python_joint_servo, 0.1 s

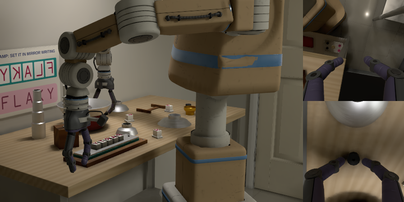R joints 77 76 -121 55 -49 21 -65, 237 -688 804, 0 0 -100, -79 61 0, 34, tips 0 -26 146, 0 25 147. L joints 90 12 -112 72 -69 6 26, 442 172 867, 0 0 -100, 58 81 0, 41, tips 0 29 146, 0 -28 146. Torso joints 542. Base. Camera 551 1327 1280, -25 -95 -21, -97 25 1
right.servo_j([1.338, 1.331, -2.120, 0.960, -0.854, 0.361, -1.132])
right.gripper.move(0.034)
right.move_thumb(0.000, -0.026, 0.146)
right.move_index(0.000, 0.025, 0.147)
left.servo_j([1.572, 0.211, -1.947, 1.260, -1.205, 0.102, 0.447])
left.gripper.move(0.041)
left.move_thumb(0.000, 0.029, 0.146)
left.move_index(0.000, -0.028, 0.146)
torso.move(0.542)
base.move(0.000, 0.000, 0.000)

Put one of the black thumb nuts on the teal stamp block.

right.servo_j([1.301, 1.321, -2.117, 0.951, -0.816, 0.369, -1.114])
right.gripper.move(0.025)
right.move_thumb(0.000, -0.021, 0.146)
right.move_index(0.000, 0.020, 0.147)
left.servo_j([1.572, 0.211, -1.947, 1.262, -1.205, 0.102, 0.447])
left.move_index(0.000, -0.028, 0.147)
